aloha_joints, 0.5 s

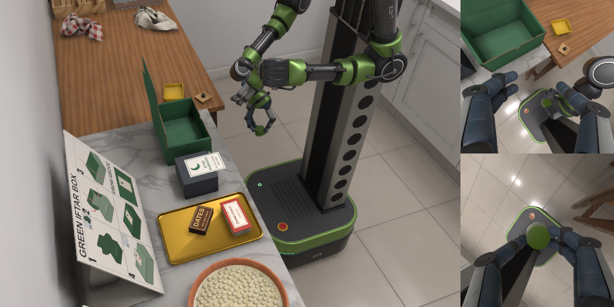R joints -27 -18 84 54 -79 52, 234 -4 776, 4 30 -95, 68 -70 -20, 30, tips 0 -23 145, 12 24 146, -12 23 146. L joints -5 -25 124 60 -98 53, 339 42 1011, 37 -48 -80, -65 -75 15, 61, tips 0 40 145, 12 -39 147, -12 -38 147. Torso joints 775. Base. Camera 753 1055 1837, -24 -65 -72, -94 35 0
[-0.089, -0.428, 2.164, 1.041, -1.710, 0.925, 0.48, 0.000, 0.040, 0.145, 0.012, -0.039, 0.147, -0.012, -0.038, 0.147, -0.474, -0.314, 1.468, 0.947, -1.373, 0.901, 0.23, 0.000, -0.023, 0.145, 0.012, 0.024, 0.146, -0.012, 0.023, 0.146, 0.775, 0.000, 0.000, 0.000]

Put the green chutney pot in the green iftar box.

[0.013, -0.258, 1.922, 1.364, -1.709, 0.752, 0.49, 0.000, 0.040, 0.145, 0.012, -0.039, 0.147, -0.012, -0.039, 0.147, -0.339, -0.214, 1.483, 1.220, -1.592, 1.149, 0.12, 0.000, -0.010, 0.140, 0.012, 0.011, 0.141, -0.012, 0.012, 0.143, 0.775, 0.000, 0.000, 0.000]
